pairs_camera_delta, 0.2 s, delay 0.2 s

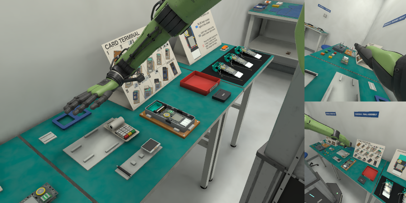R -185 55 793, -21 97 9, -61 -6 -79, 28, tips 55 104 74, 26 140 101, 5 153 102, -18 144 97. Base. Camera 1443, 0 -82 -57

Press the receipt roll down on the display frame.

position x=+0 y=+8 z=+6 grip=+1 thumb thumb_x=+0 thumb_y=+0 thumb_z=+0 index index_x=+0 index_y=+3 index_z=-4 middle middle_x=+0 middle_y=+0 middle_z=+0 ring ring_x=+0 ring_y=+0 ring_z=+0 | base forward=+0 left=+0 turn_left=+0.0
